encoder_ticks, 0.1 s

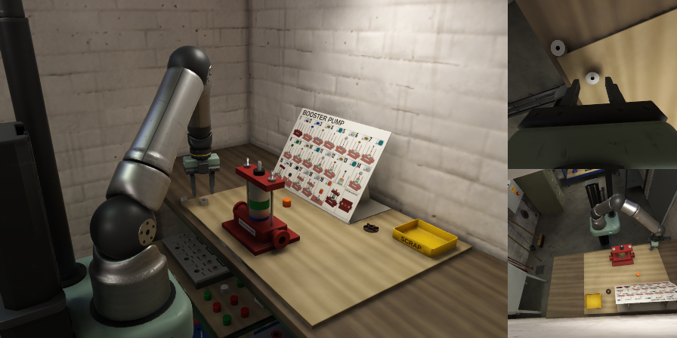R joints -35 43 23 92 -21 49 -9, 392 443 61, 0 0 -100, 97 -25 0, 48. Torso joints 487. Base. Camera -92 -689 597, 48 80 -35, 85 -52 -1
1646,2536,2314,3097,1811,2609,1950,48,487,0,0,2048

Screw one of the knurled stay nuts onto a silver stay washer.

1640,2559,2303,3104,1801,2579,1957,48,487,0,0,2048
